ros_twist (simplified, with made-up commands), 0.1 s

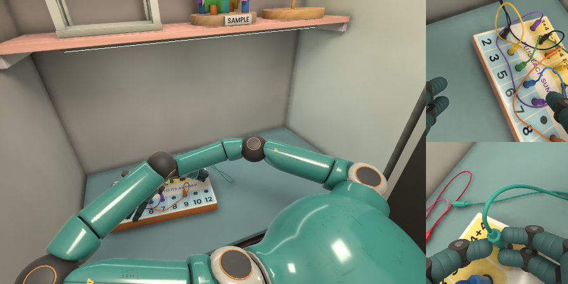R 617 17 73, 37 -69 -62, -93 -27 -25, 6, tips 0 -13 130, 12 12 132, -12 8 130. L 493 307 175, 51 24 -83, 67 -72 21, 107, tips 0 63 146, 12 -62 147, -12 -61 147. Base. Camera -77 373 716, 72 -44 -54, -55 -84 -4

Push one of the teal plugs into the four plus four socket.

right_twist: {linear: {x: 0.002, y: 0.006, z: -0.011}, angular: {x: 0.00, y: 0.00, z: 0.00}}
right_gripper: {position: 0.002}
right_thumb: {thumb_x: 0.000, thumb_y: 0.018, thumb_z: -0.011}
right_index: {index_x: 0.000, index_y: 0.000, index_z: 0.000}
right_middle: {middle_x: 0.000, middle_y: 0.000, middle_z: 0.000}
left_twist: {linear: {x: 0.000, y: 0.000, z: 0.000}, angular: {x: 0.00, y: 0.00, z: 0.00}}
left_gripper: {position: 0.108}
left_thumb: {thumb_x: 0.000, thumb_y: 0.000, thumb_z: 0.000}
left_index: {index_x: 0.000, index_y: 0.000, index_z: 0.000}
left_middle: {middle_x: 0.000, middle_y: 0.000, middle_z: 0.000}
cmd_vel: {linear: {x: 0.000, y: 0.000}, angular: {z: 0.00}}
